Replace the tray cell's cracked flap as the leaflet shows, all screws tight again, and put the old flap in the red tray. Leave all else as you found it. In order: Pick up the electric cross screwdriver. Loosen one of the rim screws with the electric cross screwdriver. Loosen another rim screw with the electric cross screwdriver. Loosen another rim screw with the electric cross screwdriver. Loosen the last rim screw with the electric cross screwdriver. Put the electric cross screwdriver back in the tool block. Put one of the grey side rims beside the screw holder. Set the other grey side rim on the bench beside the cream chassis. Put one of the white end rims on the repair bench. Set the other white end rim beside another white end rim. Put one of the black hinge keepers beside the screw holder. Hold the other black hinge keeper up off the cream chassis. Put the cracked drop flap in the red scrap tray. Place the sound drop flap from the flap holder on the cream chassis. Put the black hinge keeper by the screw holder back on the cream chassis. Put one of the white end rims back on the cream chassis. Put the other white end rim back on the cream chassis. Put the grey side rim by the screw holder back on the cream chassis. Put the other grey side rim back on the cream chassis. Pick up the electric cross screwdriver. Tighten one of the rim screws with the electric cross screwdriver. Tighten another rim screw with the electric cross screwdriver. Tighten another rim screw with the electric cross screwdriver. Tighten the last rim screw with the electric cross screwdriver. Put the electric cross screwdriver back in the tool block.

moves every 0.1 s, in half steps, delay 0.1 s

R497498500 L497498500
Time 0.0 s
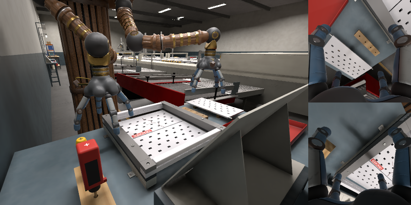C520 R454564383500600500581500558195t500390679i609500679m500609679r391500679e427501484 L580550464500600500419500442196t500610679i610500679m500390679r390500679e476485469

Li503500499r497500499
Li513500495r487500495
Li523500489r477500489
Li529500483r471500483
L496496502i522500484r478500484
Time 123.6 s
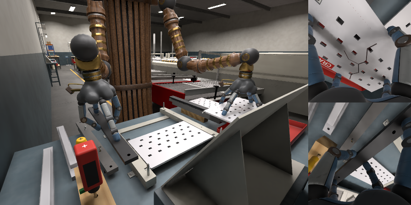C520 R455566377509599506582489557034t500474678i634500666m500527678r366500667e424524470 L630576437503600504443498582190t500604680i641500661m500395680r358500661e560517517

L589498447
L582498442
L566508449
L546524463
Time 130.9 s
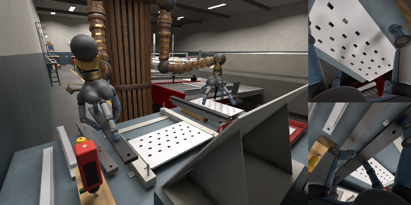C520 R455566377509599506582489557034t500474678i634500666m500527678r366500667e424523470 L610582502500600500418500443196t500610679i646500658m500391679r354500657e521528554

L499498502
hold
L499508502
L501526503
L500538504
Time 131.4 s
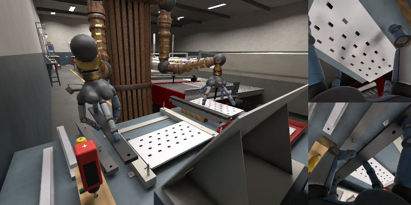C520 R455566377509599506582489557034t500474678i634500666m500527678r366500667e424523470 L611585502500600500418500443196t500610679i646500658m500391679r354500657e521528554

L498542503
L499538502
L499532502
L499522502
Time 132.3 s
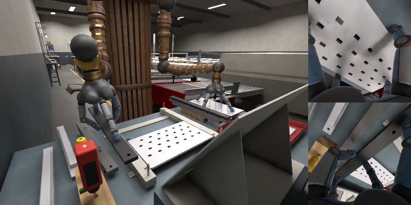C520 R455566377509599506582489557034t500474678i634500666m500527678r366500667e424523470 L610595502500600500418500443195t500607679i646500658m500393679r354500657e520528555

Lt500495500m500499500
Lt500496502i499500501m500508503r501500501
Lt500486504i494500505m500525506r506500505
Lt500475505i492500506m500542506r508500506
Lt500472505i492500506m500545506r508500506
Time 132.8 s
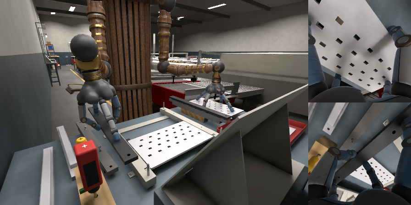C520 R455566377509599506582489557034t500474678i634500666m500527678r366500667e424523470 L611595502500600500418500443190t500605680i642500660m500395680r357500660e520528555

Lt500472504i492500506m500544504r508500506
L499494502t500472504
L499484502i492500506m500544505
L499466502r508500506
Ri492500505m499468480 L499446502
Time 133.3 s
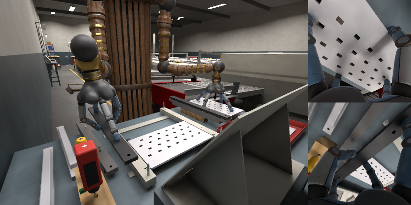C520 R455566377509599506582489557034t500474678i634500666m500527678r366500667e424523470 L610593502500600500418500443190t500605680i641500661m500396680r358500661e520528555

L500432500
L500426500
L489436495500504500500
L471454487500510500500
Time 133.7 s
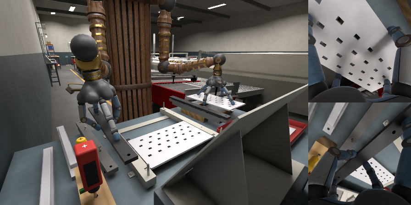C520 R455566377509599506582489557034t500474678i634500666m500527678r366500667e424523470 L610577502500600499417500444190t500605680i641500661m500396680r359500661e521528554

L447472475502518501500
L425484461502528501500
L411492455499534502500
L405496451499534502500e469496516
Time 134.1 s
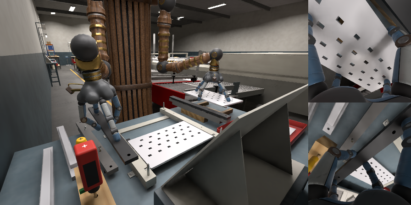C520 R455566377509599506582489557034t500474678i634500666m500527678r366500667e424523470 L595574494500600500408500462190t500605680i641500661m500396680r359500661e516528558

L405496451501534503500
L407496452501536503500
L405496451499536502500
L405498451498534503500
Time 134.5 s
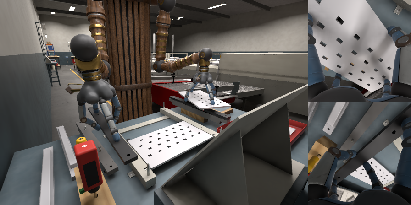C520 R455566377509599506582489557034t500474678i634500666m500527678r366500667e424523470 L576574484500600501401500485190t500605680i641500661m500396680r359500661e511527562

L407496452500534504500
L407496452501536503500
L408496451499536502500
L408496451498534503500
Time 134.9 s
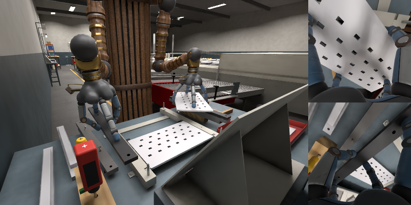C520 R455566377509599506582489557034t500474678i634500666m500527678r366500667e424523470 L555574472499600502401499513190t500605680i641500661m500396680r359500661e512527563

L407496452498534503500
L407496452499536502500
L407496452501536503500
L407496452500534504500
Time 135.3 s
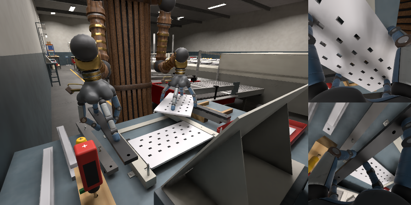C520 R455566377509599506582489557034t500474678i634500666m500527678r366500667e424523470 L532574460499600503409498542190t500605680i641500661m500396680r359500661e515528558

L407496452498534503500
L408496451498536503500
L410496452500536504500
L409496454501534503500
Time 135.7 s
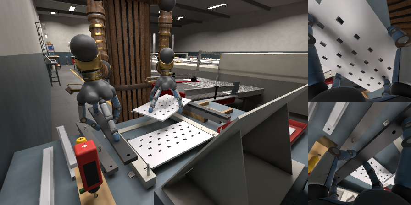C520 R455566376509599506582489557034t500474678i634500666m500527678r366500667e424523470 L513574450498600503422497563190t500605680i641500661m500396680r359500661e519528547

L413502454499532502500
L422512459498530503500
L443530470498522503500
L470546484498512503500
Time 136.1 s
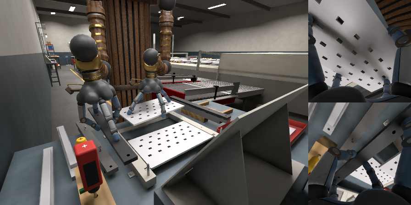C520 R455566376509599506582489557034t500474678i634500666m500527678r366500667e424523470 L493578439499600504441496581190t500605680i641500661m500396680r359500661e522527535

L490550494498504503500
L499542502
L502526504
L503508502
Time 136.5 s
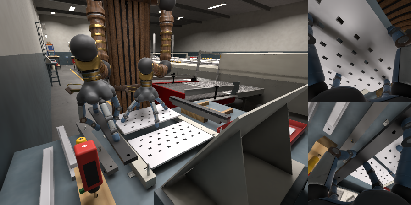C520 R455566377509599506582489557034t500474678i634500666m500527678r366500667e424523470 L491588439498600504443495582190t500605680i641500661m500396680r359500661e522527536

hold
hold
hold
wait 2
L503496502
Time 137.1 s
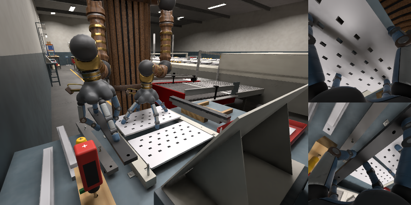C520 R455566376509599506582489557034t500474678i634500666m500527678r366500667e424523470 L492589438498600504443496582190t500605680i641500661m500396680r359500661e522527536

hold
hold
hold
L501506503
L501516503500502500500
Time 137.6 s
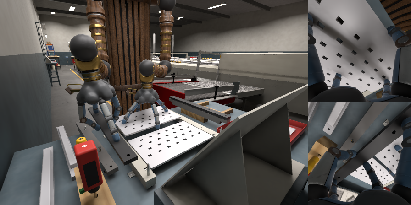C520 R455566376509599506582489557034t500474678i634500666m500527678r366500667e424523470 L492589438498600504443496582190t500605680i641500661m500396680r359500661e522527536

L502518504
L501514503
L501506503
hold
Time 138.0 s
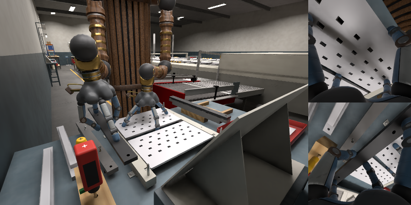C520 R455566376509599506582489557034t500474678i634500666m500527678r366500667e424523470 L492593438497600504443495582190t500605680i641500661m500396680r359500661e522527536

hold
L501496503500500500500
L501500503t500478504i495500504m500532505r505500504
Lt500493502i498500501m500511503r502500502
Lt500501500i499500500m500499500r501500500
Lt500501500i499500500m500499500r501500500
Lt500501500i499500501m500499500
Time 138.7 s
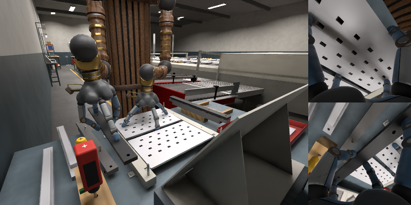C520 R455566376509599506582489557034t500474678i634500666m500527678r366500667e424523470 L492593438498600504443495582195t500607679i642500660m500393679r359500661e522527536

Lt500501501m500500501r501500501
Lr502500502
hold
Lr501500502
L501496503497500498500i499500502
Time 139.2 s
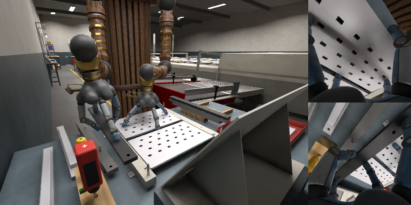C520 R455566376509599506582489557034t500474678i634500666m500527678r366500667e424523470 L492593438497600504443495582196t500609680i642500660m500392680r358500661e522527536

L501490503493500496500m500502501
L500488504493500496500
L500486504493500496500t500499500i501500499m500501500r501500500
L500486504491500495500i503500497r500500499
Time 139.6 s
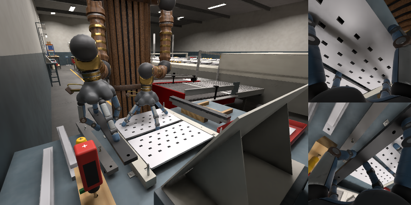C520 R455566376509599506582489557034t500474678i634500666m500527678r366500667e424523470 L492591438501600499443501582196t500608680i642500662m500393680r360500663e521528539

L501488503493500496500r501500500
L504494498t500501499i503500497m500498499r501500500
L507500493i504500496r498500498
L509500489t500501500i504500496r495500496
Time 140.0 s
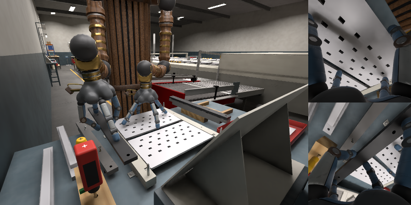C520 R455566377509599506582489557034t500474678i634500666m500527678r366500667e424523470 L492590438502600496443504582196t500610679i641500662m500393680r367500668e521528540

L510500487i504500496r492500494
L512500488i506500495
L511500490t500497501
Li504500496r495500496
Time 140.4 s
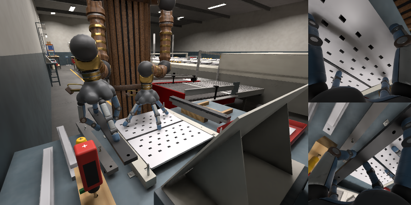C520 R455566376509599506582489557034t500474678i634500666m500527678r366500667e424523470 L495590435502600497443504582196t500612679i642500661m500392679r362500665e522527537

Li503500497r495500496
L501498503i500500499r495500496
Lm500499500r495500496
L500498504t500498500i501500499m500502500
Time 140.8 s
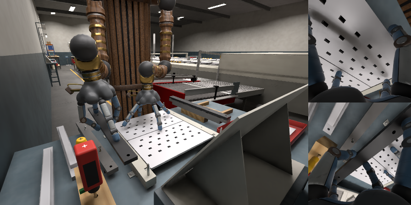C520 R455566376509599506582489557034t500474678i634500666m500527678r366500667e424523470 L495590434502600496443504582196t500609679i644500658m500391679r356500660e522527537

L494490513t500492500m500508500
L490476520t500489500m500511500
L492460514t500490499m500510499
L499448506t500493499m500510499
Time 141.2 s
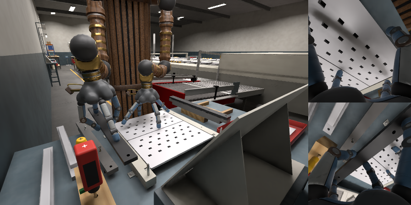C520 R455566377509599506582489557034t500474678i634500666m500527678r366500667e424523470 L493585437502600496443505582175t500598679i646500657m500403679r356500660e521528539

L502442504500502500500t500494500m500511500
L509444505500504500500t500494500m500512500
L520454510501510498500t500493500m500512500
L530466516501516498500t500493500m500512500
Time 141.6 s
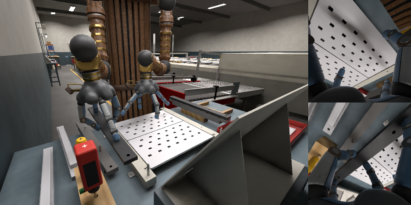C520 R455566376509599506582489557034t500474678i634500666m500527678r366500667e424523470 L495574437502600496446505584156t500591679i646500657m500415679r356500660e521528539

L532480520502518501500t500492500m500512500
L532488520502520501500t500492500m500512500
L533494518501520498500t500492500m500512500
L534496516501518498500t500492500m500512500
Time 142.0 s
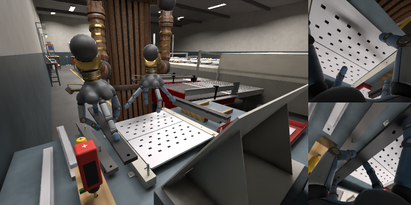C520 R455566377509599506582489557034t500474678i634500666m500527678r366500667e424523470 L502570441501600496459504591131t500580679i646500657m500430679r356500660e520528543

L533498518501518498500t500492500m500512500
L533498518501518498500t500492500m500512500
L533498518501518498500t500489500m500512500
L532500520501518498500t500488500m500512500
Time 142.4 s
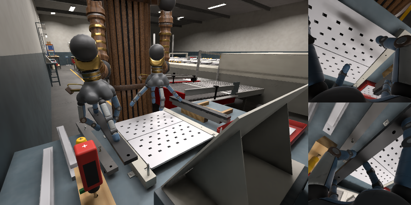C520 R455566376509599506582489557034t500474678i634500666m500527678r366500667e424523470 L509570445502600496473504596106t500570679i646500657m500444679r356500660e519528548

L531498519500518500500t500488500m500512500
L532496517500518500500t500488500m500512500
L533498518501518498500t500488500m500512500
L533498518501518498500t500487500m500506500
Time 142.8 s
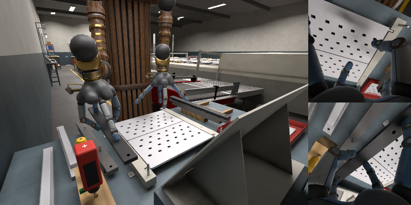C520 R455566377509599506582489557034t500474678i634500666m500527678r366500667e424523470 L516570448501600496487504599076t500554679i646500657m500459679r356500660e518528552

L532498517501518498500t500487500m500505500
L532500517503518499500t500487500
L532498520502518501500t500498499i499500501m500507498
L533498518500518500500t500492496i496500504m500516493r501500501
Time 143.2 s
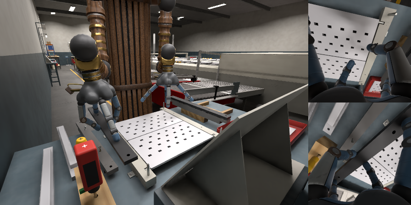C520 R455566377509599506582489557034t500474678i634500666m500527678r366500667e424523470 L524569452501600497502503600053t500538679i646500657m500465679r356500660e518528554

L533498518501518498500t500498499i500499500m500502499r498500498
L533498518501518498500t500491498i497500503m500506497r500501500
L531498519500518500500t500488496i492500506m500511495r504500503
L531498519500518500500t500488495i492500506m500515492r508500506
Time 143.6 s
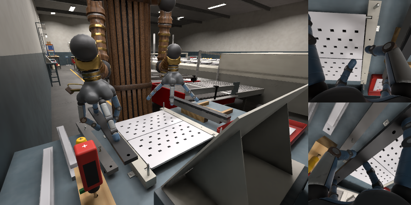C520 R455566377509599506582489557034t500474678i634500666m500527678r366500667e424523470 L532569456500600497518503598032t500529675i642500661m500477674r358500662e517528557

L533498518501520498500t500506503i504500496m500490504r496500496
L533498518501520498500m500483508r489500490
L532498517501518498500t500509505
L532498517501518498500
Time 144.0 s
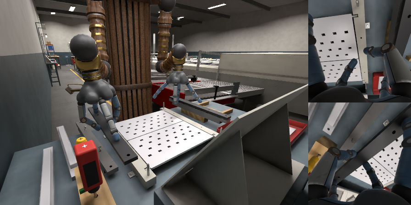C520 R455566377509599506582489557034t500474678i634500666m500527678r366500667e424523470 L539569459500600498533502594046t500534678i645500658m500468678r359500662e517528559

L533498518500518500500r495500496
L532498520500518500500r495500496
L532498520501518498500
L532498517501518498500r499500499
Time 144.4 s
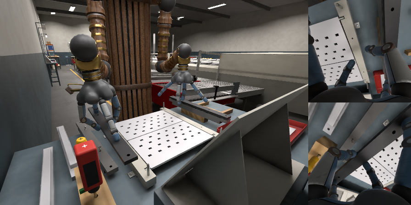C520 R455566377509599506582489557034t500474678i634500666m500527678r366500667e424523470 L546569463500600498545502589049t500534679i645500657m500466679r355500658e517528560

L532498517501518498500r499500499
L532498517502518501500
L532498517502518501500
L532498517501518498500
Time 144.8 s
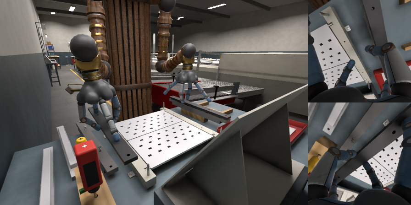C520 R455566377509599506582489557034t500474678i634500666m500527678r366500667e424523470 L553568466499600499558501582049t500534679i646500657m500466679r356500659e517528561

L531498519501518498500
L531498519501518498500
L532498517500518500500
L533498518500518500500
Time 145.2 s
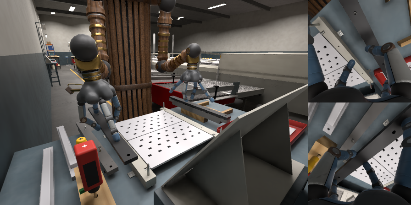C520 R455566377509599506582489557034t500474678i634500666m500527678r366500667e424523470 L560568470500600499569501572049t500534679i646500657m500466679r356500659e518528561

L532498517501518498500
L532498517501518498500
L526498516500516500500
L520498513500512500500
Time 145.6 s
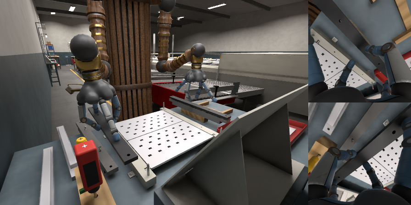C520 R455566377509599506582489557034t500474678i634500666m500527678r366500667e424523470 L567568473500600500579500562049t500534679i646500657m500466679r356500659e518528561

L511498509
L504498505501502498500
hold
L499500502
